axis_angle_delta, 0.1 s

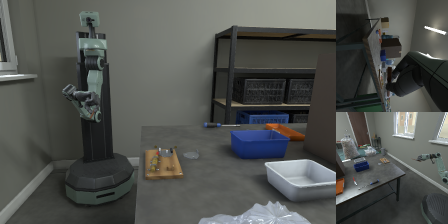R 571 -68 112, 84 -1 -54, 27 88 40, 0, tips 20 45 149, 22 67 150, 8 54 76, -13 52 68. Base. Camera 1779 -151 361, -89 40 -22, 41 91 1

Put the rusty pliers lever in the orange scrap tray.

position: 0.0 0.0 0.0; thumb: 0.1 0.6 -0.2; index: 0.1 -0.7 -0.2; middle: 0.0 0.0 0.0; ring: 0.0 0.0 -0.1
base: 1.3 0.0 3.8
